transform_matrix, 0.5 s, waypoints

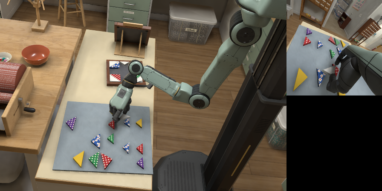R 523 43 57, -1 1 -100, 49 87 1, 22, tips 22 28 129, 22 84 131, 8 53 80, -13 50 71. Base. Camera 514 1056 1169, -6 -73 -68, -99 -4 13
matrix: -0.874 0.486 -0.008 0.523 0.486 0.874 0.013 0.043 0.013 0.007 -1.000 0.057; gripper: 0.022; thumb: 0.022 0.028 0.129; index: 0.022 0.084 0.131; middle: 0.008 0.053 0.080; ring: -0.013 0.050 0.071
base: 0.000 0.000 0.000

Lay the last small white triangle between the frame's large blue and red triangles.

matrix: -0.415 0.910 -0.003 0.554 0.910 0.415 0.002 -0.099 0.003 -0.002 -1.000 0.056; gripper: 0.007; thumb: 0.022 0.031 0.128; index: 0.023 0.082 0.130
base: 0.000 0.000 -0.001
